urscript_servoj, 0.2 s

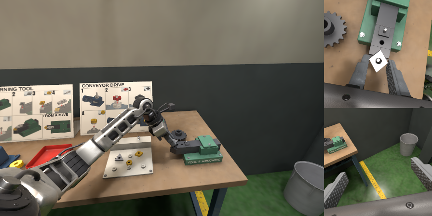R joints 124 126 -36 138 -43 93 8, 165 -330 426, 85 23 -47, 32 -94 12, 110. L joints 31 43 -12 93 -114 86 -30, 525 303 100, 39 -39 -84, -71 -70 0, 31. Torso joints 450. Base. Head 36 26. Camera 114 54 494, 72 53 -44, 59 -81 0
servoj([2.1622, 2.2049, -0.6208, 2.4115, -0.7527, 1.6199, 0.1408]) # right
rq_move(0) # right
servoj([0.5437, 0.7589, -0.2076, 1.6229, -1.9840, 1.5037, -0.5320]) # left
rq_move(184) # left
set_torso([0.450])
set_base([0.000, 0.000, 0.0000])
set_head([0.6343, 0.4589])

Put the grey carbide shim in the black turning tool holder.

servoj([2.1629, 2.2055, -0.6218, 2.4113, -0.7525, 1.6201, 0.1400]) # right
servoj([0.5522, 0.7498, -0.2162, 1.6046, -1.9807, 1.5009, -0.5531]) # left
rq_move(206) # left
